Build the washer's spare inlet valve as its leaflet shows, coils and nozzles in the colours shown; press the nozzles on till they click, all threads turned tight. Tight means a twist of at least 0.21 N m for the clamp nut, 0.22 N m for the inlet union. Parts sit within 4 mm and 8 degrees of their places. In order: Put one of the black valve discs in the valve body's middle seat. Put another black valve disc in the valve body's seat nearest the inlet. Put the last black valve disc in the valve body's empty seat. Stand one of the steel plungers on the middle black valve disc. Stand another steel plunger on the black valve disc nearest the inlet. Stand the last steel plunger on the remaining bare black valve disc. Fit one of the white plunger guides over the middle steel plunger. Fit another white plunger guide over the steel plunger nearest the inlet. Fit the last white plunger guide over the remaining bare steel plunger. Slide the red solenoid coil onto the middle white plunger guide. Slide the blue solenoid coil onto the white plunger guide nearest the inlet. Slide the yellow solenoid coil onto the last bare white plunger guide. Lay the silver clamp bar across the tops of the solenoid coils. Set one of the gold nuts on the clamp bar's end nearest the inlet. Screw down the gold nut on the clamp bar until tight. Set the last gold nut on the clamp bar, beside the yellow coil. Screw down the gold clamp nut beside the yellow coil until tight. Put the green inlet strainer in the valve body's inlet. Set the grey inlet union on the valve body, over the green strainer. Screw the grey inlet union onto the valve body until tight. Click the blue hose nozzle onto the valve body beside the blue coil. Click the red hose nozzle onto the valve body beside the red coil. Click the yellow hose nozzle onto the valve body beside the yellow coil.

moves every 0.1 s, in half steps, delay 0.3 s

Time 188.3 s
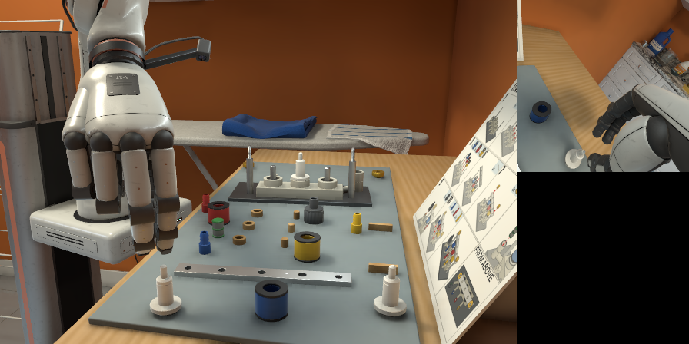C515 R466550376501600497526497404026t521543677i533590678m509590678r486557593l469556585e415472505

R503558503
R499546502
R499530502
R499514502
hold
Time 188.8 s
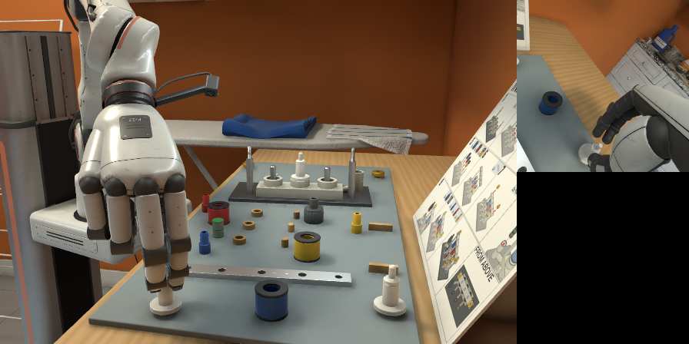C515 R468564377501600497526497404026t521543677i533590678m509590678r486557593l469556585e417472503

hold
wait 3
R498496504
hold
hold
hold
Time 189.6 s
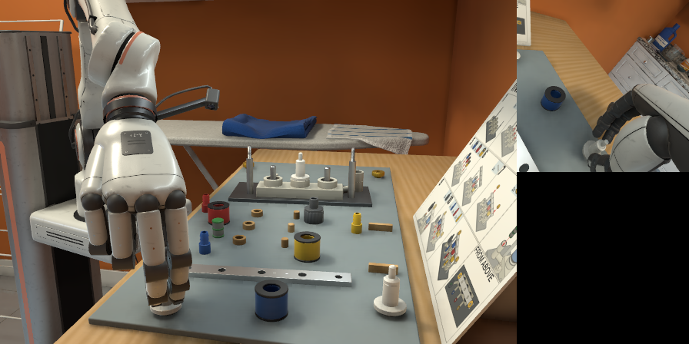C515 R468567377501600497526496404026t521543677i533590678m509590678r486557593l469556585e417473502

Rt500505500i500494500m500495500
hold
Rt500505500i500494500m500495500
Rt500504500i500494500m500495500
Rt500504500i500494500m500495500
Rt500504500i500493499m500495500
Rt500499500i500499499m500495500
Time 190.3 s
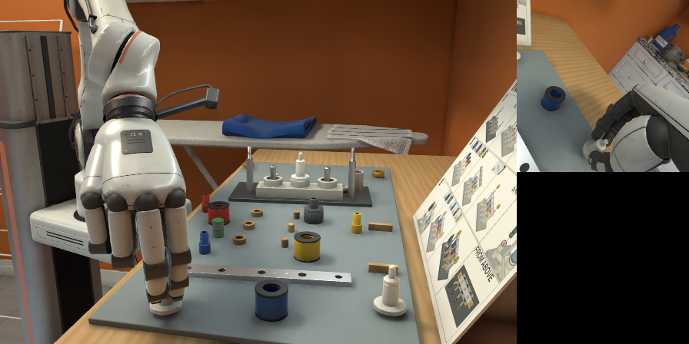C515 R468566377501600497526496404016t521547677i533584678m509585678r486557593l469556585e417473502

Rt501505499i499497499m499499499l501500499
Rt501509497i499496498m499498498r500500497l501500497
Rt501510497i499495499r500500496l501501496
R502490505m500497499r500500496
R506474511i499494499r500500496l501501496
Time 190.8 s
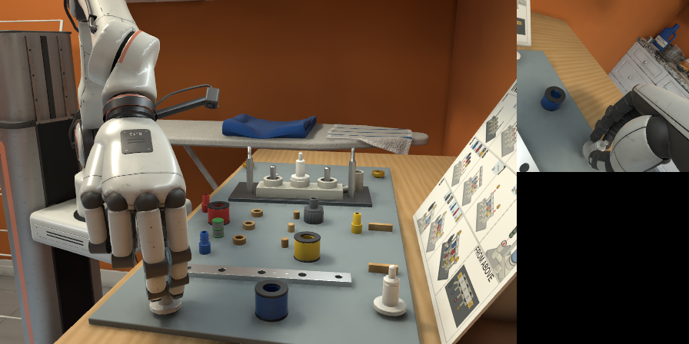C515 R468566377501600497526496404011t521547677i534580678m509580678r486557593l470556585e417473502

R517466530i499494498r500500496
R531470556r500501496l500501497
R546474576t501508498r500501496l500501497
R550478587t501509498m500496498r500501496l500501497
R553482590t501510497i498494498r500501496l500501497
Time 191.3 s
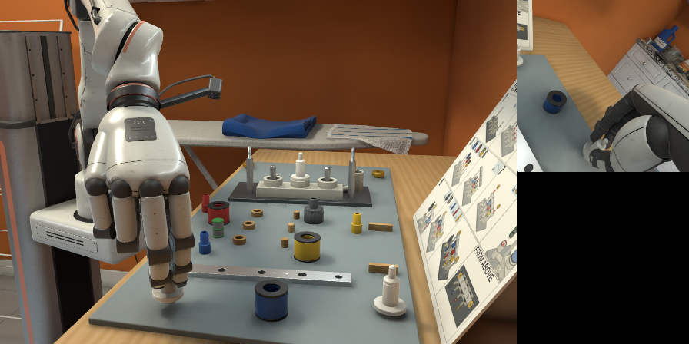C515 R469562380501600496526496404009t521550676i534580679m509581678r486557587l470557579e417472505

R555482591t501511497r500501497l500501497
R556482589m500496498r499501497l500501497
R556484589r499502498
R554484589
R554484589
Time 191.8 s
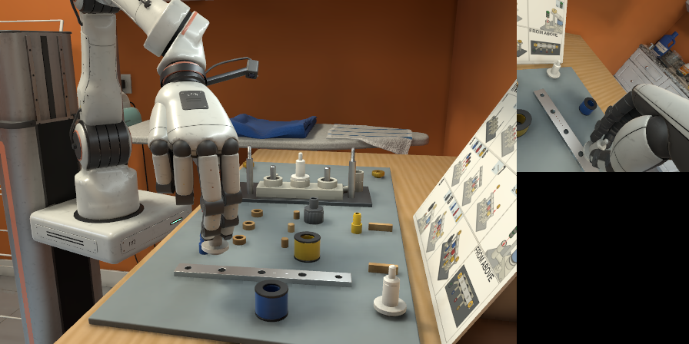C515 R483557402501600495526495404009t521550676i534580679m509581678r486559582l469559574e414468519

R554484589504498500500
R554486589
R554484589
R554484589502498501500
R554484589
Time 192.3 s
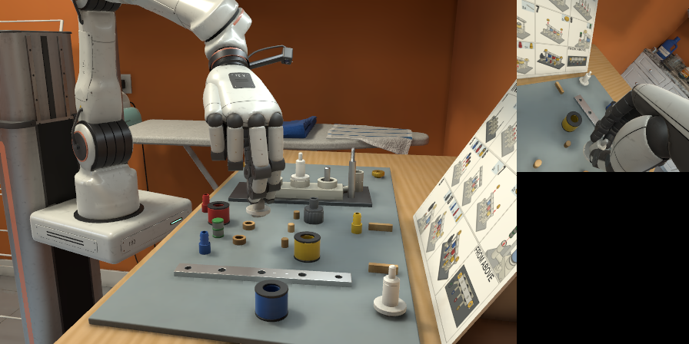C515 R499552426501600495526495404009t521550676i534580679m509581678r486560580l469559572e410466528

R556484589
R556484589504498500500
R554486589
R554486589
R551486585
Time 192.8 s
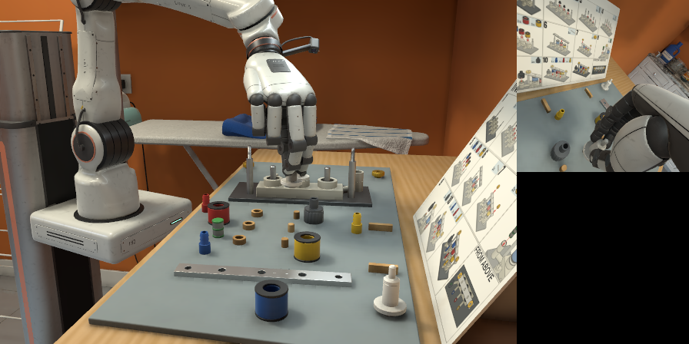C515 R514548450501600495527495404009t521550676i534580679m509581678r486560580l469559572e409466531

R546490576
R541494565
R532500550
R521508536
R511508520
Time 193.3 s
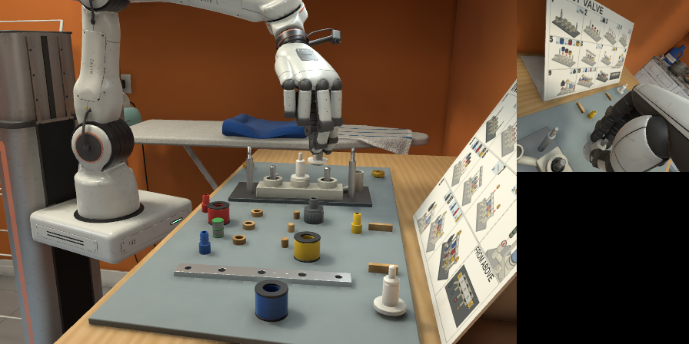C515 R528545472501600496527496404009t521550676i534580679m509581678r486560580l469559572e414467531

hold
Rt502509498i499494498r500501499
R498500499t501507498i499495498m500497499
Rr500501500
R496504498501500498500t501508498l500500501
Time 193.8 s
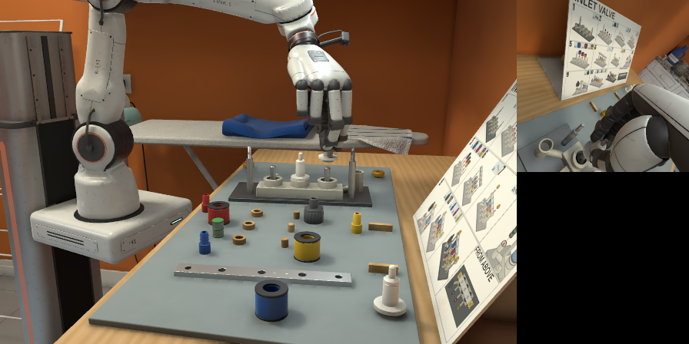C515 R534546480501600496527496404009t521550676i534580679m509581678r486560580l469559572e418467531

R495512497501500494500
R494518499500500491500
R496516500
R497516501
R500522500
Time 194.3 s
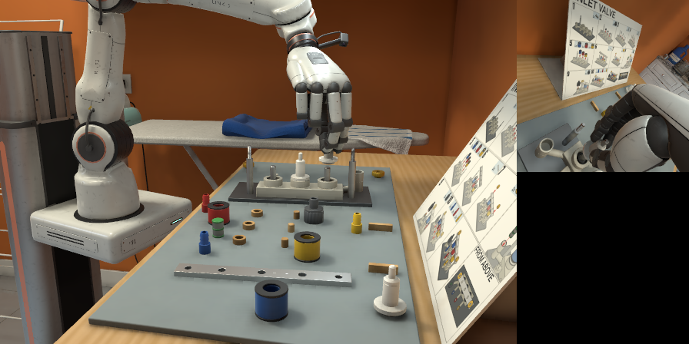C515 R533547480502600497528496404009t521550677i534580678m509581678r486561580l468559573e417467531

R500524500
R498518499
R496510498
R498504499
hold
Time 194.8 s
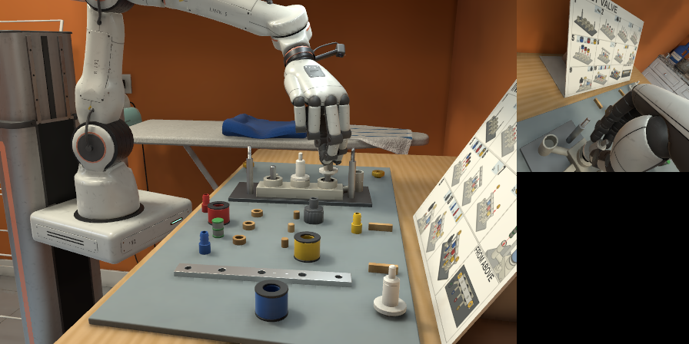C515 R534553480505600497527495404009t521550677i534580678m509581678r486561580l468559573e417467531

hold
hold
hold
hold
R496498498
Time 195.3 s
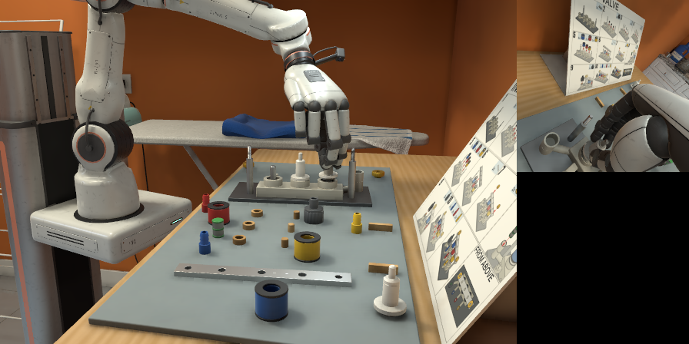C515 R534555480505600497527495404009t521550677i534580678m509581678r486561580l468559573e417467531

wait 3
R498500499501500503500
R500500500501500507500
R500504500
R498508499
R498508499
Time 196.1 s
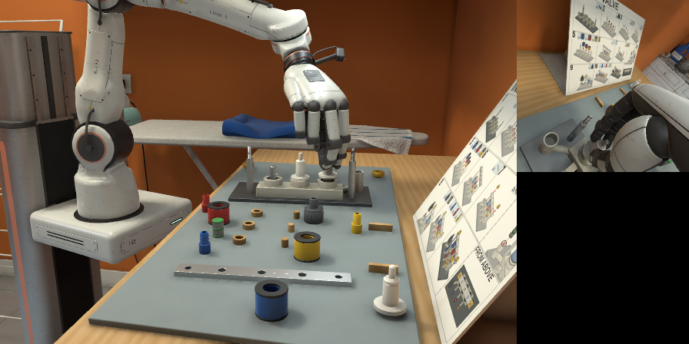C515 R533555480504600497527496404009t521550677i534580678m509581678r486561580l468559573e418467531

R498506499
hold
hold
Rt501507498i499496499m500498499
Rt500502500i500499500m500499500
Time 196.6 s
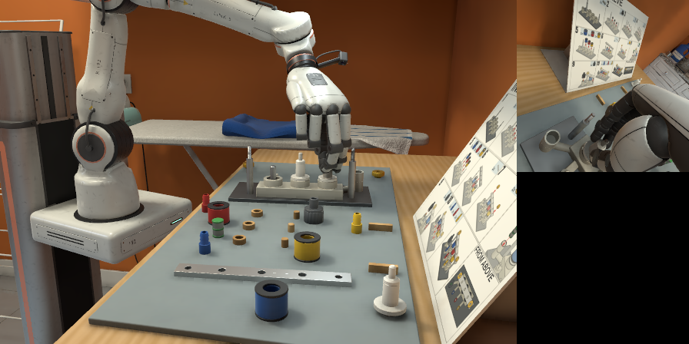C515 R533557480502600497528497404009t521550677i534580678m509581678r486561580l468559573e420467531

Rt500499500i500501500m500501500
Rt500499500i500501500m500501500
Rt500498500i500502500m500502500
Rt500498500i500502500m500503500
R498500499t500496500i500504500m500505500
Rt500497500i500504500r500499501l500499501
Rt500499500i500504500r500499502l501497504
Rt501501500r500497509l502496506
Rr500499507l501499506
Rr500499504l501499504
